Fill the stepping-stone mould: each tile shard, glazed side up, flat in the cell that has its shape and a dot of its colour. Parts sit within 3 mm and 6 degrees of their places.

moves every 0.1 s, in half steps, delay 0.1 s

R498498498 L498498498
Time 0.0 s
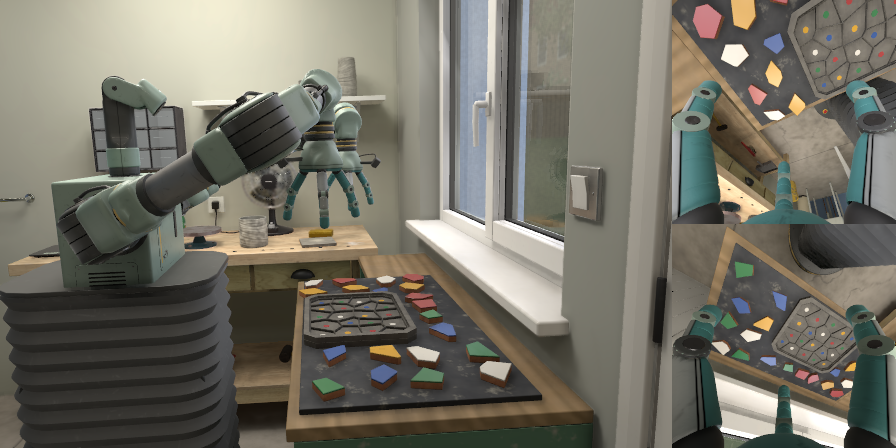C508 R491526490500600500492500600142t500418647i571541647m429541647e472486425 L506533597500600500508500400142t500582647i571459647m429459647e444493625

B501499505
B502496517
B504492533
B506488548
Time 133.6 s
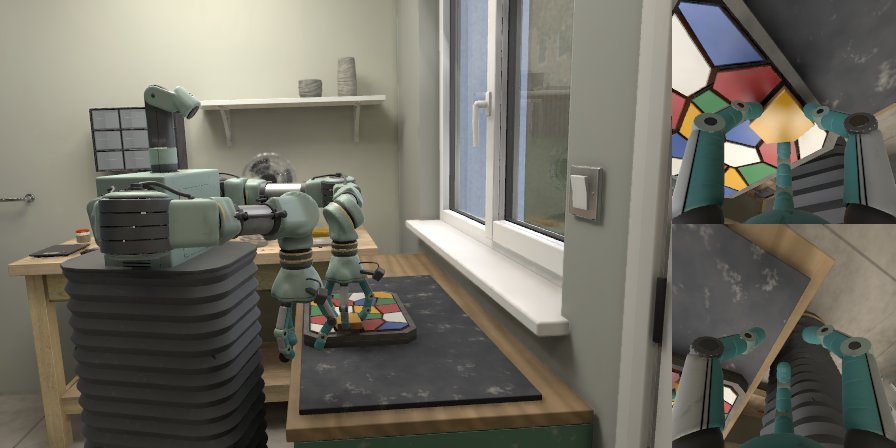C508 R480582460500600500400500499050t500467646i529516646m471516646e430515411 L502590514500600500488500401052t500534646i531482646m471483647e499524584

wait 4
Lt500495499i493504498m507504498
Lt500501500i499500500m501500500
Lt500501500i501499500m499499500
L498496502t500502500i502499500m498499500
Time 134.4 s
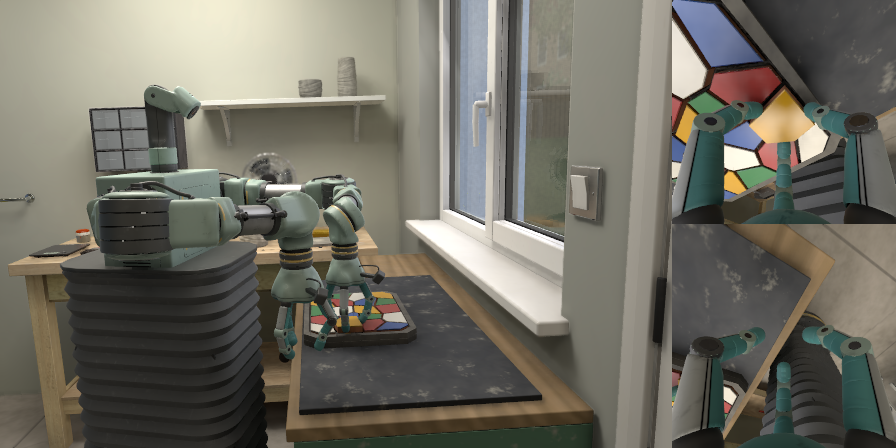C508 R480582460500600500400500499050t500467646i529516646m471516646e430515411 L502591514500600500489500401054t500534647i531482646m470483647e499525584

Lt500503500i503498500m497498500
Li502499500m497498500
hold
Lt500501500
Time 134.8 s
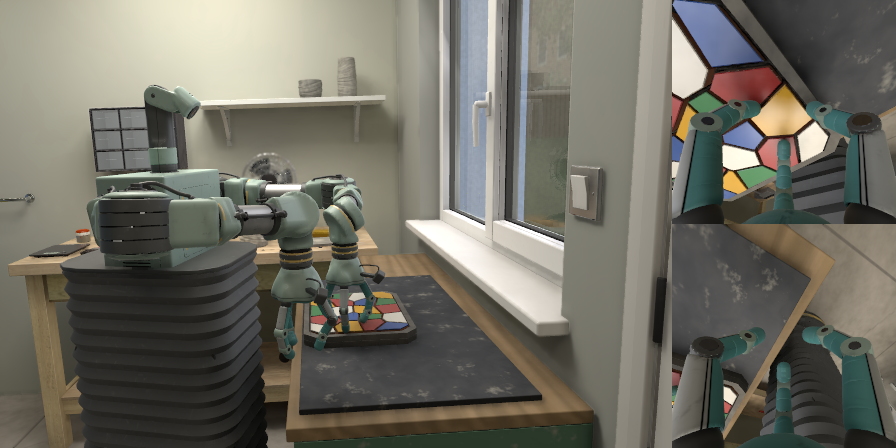C508 R480582460500600500400500499050t500467646i529516646m471516646e430515411 L502591514500600500488500401060t500538647i534480647m467481647e499525584

L498492502t500508500i506497500m493496500
L497484505t500514500i511494500m488493500
L498472512
L498462525
L500452547
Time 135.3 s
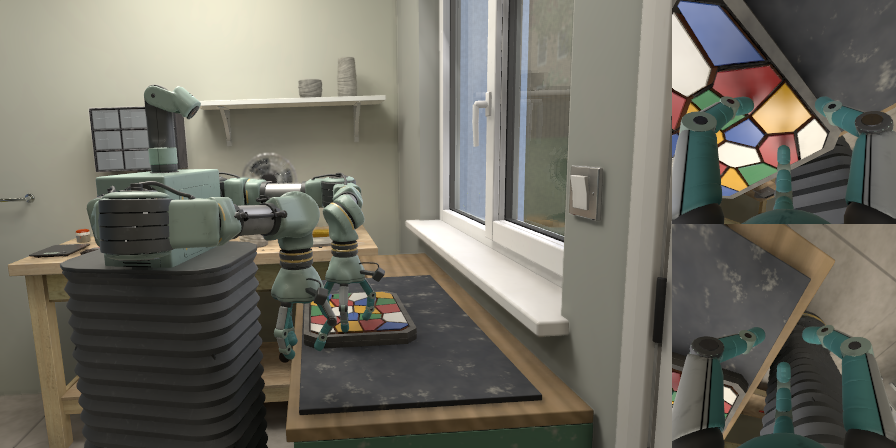C508 R480582460500600500400500499050t500467646i529516646m471516646e430515411 L502589515500600500488500401082t500550647i542476647m457475647e499523585

L500444573m499500500
L500440599
L499438618
L501444628e488468622
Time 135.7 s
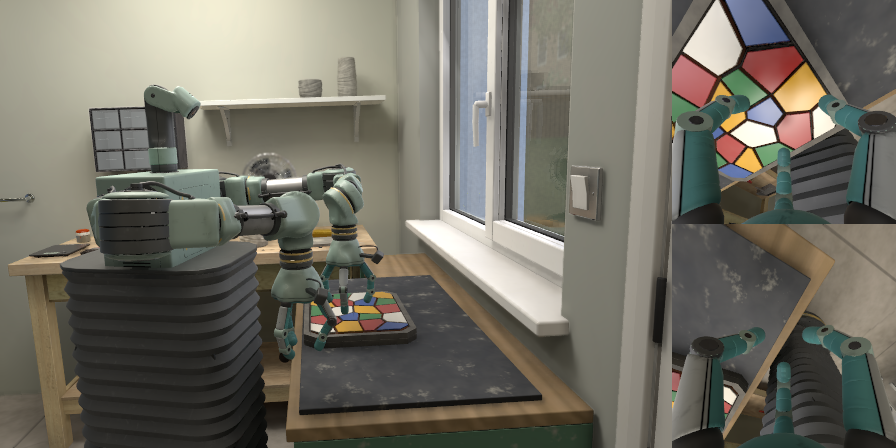C508 R480582460500600500400500499050t500467646i529516646m471516646e430515411 L502581525501600500488500401087t500552647i544474647m455474647e499517595

L499450630e482476621
L499462630
L499476630
L500490632
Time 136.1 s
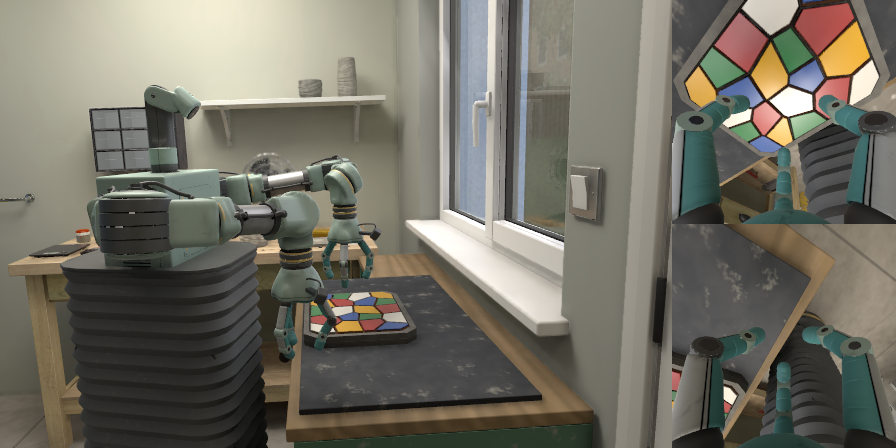C508 R480582460500600500400500498050t500467646i529516646m471516646e430515411 L503572546501600500488500401087t500552647i544474647m455474647e497512616

L500496632
L501498628
L500498624
L501498613
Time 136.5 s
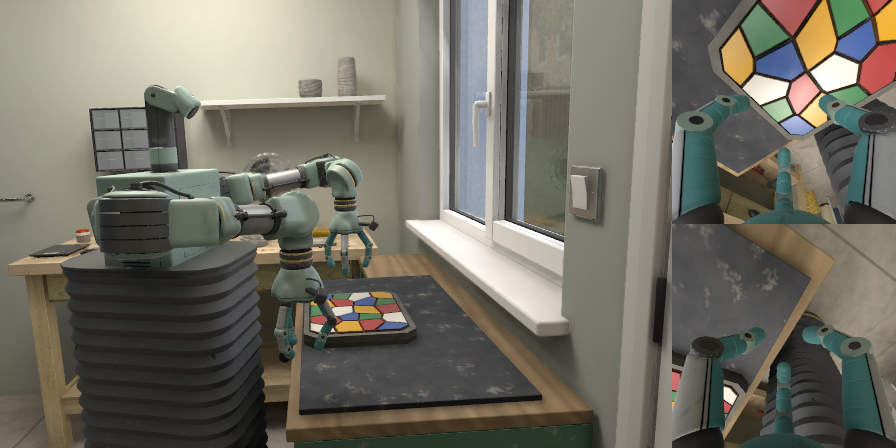C508 R480582460500600500400500499050t500467646i529516646m471516646e430515411 L504571568501600500488500401087t500552647i544474647m455474647e490512637

L500498599
R498498500 L499498577
L499498555
L497498533
